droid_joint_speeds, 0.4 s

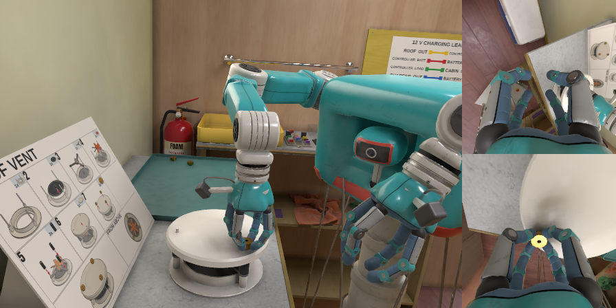R joints 99 13 -86 65 -80 80 39, 480 50 105, 1 0 -100, -85 -52 -1, 17, tips 0 -15 123, 15 0 123, 0 16 122, -15 0 123. L joints 48 71 -26 129 -103 87 60, 439 274 193, 41 -20 -89, 91 3 42, 37, tips 0 25 123, 25 0 123, 0 -25 123, -25 0 123. Torso joints 386. Base. Camera 799 553 454, -46 -84 -29, -89 46 6

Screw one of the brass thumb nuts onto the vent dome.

[0.06, -0.01, -0.10, -0.01, 0.09, -0.04, 1.95, 0.98, 0.000, 0.000, 0.000, -0.001, -0.003, 0.003, 0.000, 0.000, 0.002, 0.001, -0.003, 0.003, 0.00, 0.00, 0.00, 0.00, 0.00, 0.00, 0.00, 0.70, 0.000, 0.000, 0.000, 0.000, 0.000, 0.000, 0.000, 0.000, 0.000, 0.000, 0.000, 0.000, 0.000, 0.000, 0.000, 0.000]
